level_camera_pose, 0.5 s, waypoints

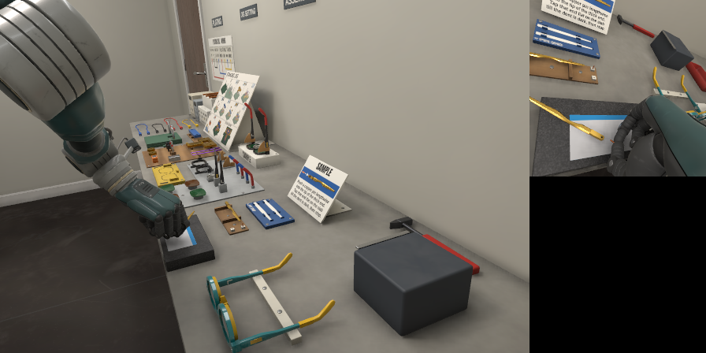R -217 355 634, 2 100 8, 98 0 -22, 0, tips 18 40 106, 19 52 108, 6 44 65, -10 41 59, -21 40 53. Base. Camera 382, -3 35 94, 100 7 0
R446589408502600508598500478000t500500500i500500500m500500500r500500500l500500500 B500500500

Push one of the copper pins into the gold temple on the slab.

R446588407502600508598500479000t500504499i500497498m500501499r500501498
